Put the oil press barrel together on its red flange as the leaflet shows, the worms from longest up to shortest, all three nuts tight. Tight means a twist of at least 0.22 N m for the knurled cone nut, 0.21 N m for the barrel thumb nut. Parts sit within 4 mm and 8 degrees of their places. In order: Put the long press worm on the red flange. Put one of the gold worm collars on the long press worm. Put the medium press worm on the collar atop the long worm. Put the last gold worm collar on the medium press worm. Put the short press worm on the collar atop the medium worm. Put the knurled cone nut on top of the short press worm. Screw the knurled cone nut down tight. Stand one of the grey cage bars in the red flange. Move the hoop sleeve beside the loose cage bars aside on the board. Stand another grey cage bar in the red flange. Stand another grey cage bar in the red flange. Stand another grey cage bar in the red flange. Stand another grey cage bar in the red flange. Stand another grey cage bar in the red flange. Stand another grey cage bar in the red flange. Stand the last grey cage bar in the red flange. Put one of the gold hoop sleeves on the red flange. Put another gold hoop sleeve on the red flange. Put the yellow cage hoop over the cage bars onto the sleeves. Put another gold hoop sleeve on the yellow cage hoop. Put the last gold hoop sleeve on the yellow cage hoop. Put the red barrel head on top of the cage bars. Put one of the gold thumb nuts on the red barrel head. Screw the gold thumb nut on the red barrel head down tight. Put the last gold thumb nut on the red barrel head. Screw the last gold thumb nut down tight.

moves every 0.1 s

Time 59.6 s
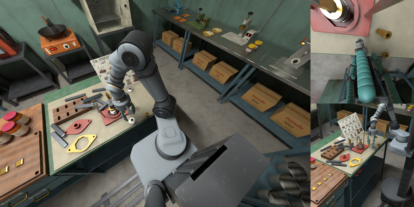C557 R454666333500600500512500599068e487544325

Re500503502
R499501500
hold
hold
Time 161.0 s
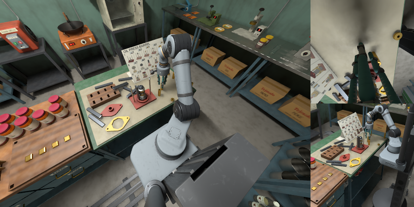C557 R516667410500600500589500454042e528559362

R498475500
R496467500
R480477504500496500500
R459498507500490500503
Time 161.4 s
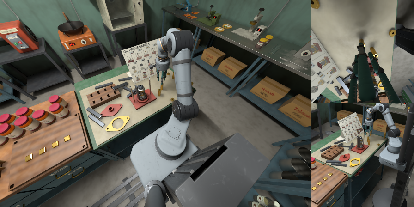C557 R512655411500600501590500456042e526555359

R444515510499487499500
R441520510500487499504
R444520510500488500500
R445520509501487501500
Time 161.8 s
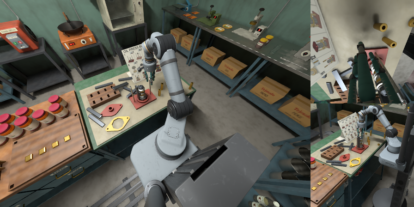C557 R489662414501600499597499474047e510562366

R450519509501487501500
R456517509501488500500
R468514507501492500500
R480511504
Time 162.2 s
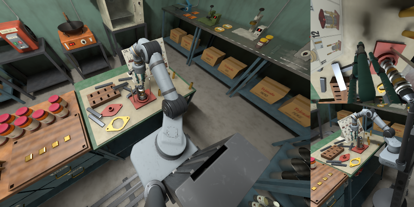C557 R471669417501600500599499490047e496571371

R490506502
R496502501
hold
hold
